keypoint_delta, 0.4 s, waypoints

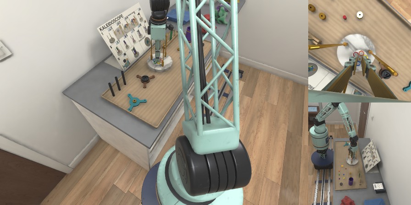R 24 641 825, 0 100 0, -6 0 -100, 16. Base. Camera 718, 0 82 58, 100 0 0

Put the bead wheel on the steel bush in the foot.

R500500500500500515500500485 B500500500
